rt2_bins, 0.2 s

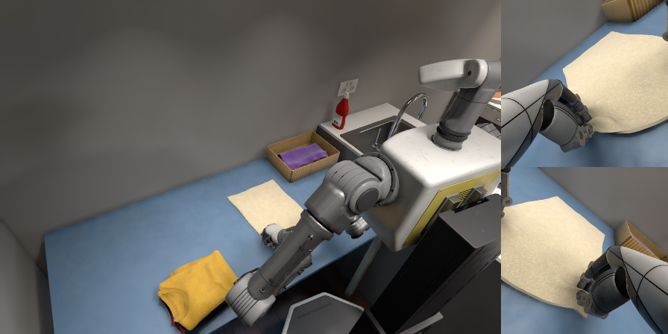R 362 43 15, 7 1 -100, 98 17 7, 3, tips 18 47 130, 24 64 133, 6 67 133, -11 67 131. L 330 250 15, 7 1 -100, -98 -18 -7, 4, tips 18 -46 130, 24 -64 133, 7 -68 134, -11 -67 132. Base. Camera -293 676 1081, 68 -32 -66, -38 -92 5

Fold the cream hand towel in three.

0 130 128 128 129 127 128 255 129 130 128 128 126 128 128 126 128 128 127 128 129 128 128 128 127 128 255 129 126 128 128 129 128 128 129 128 128 129 128 128 128 128
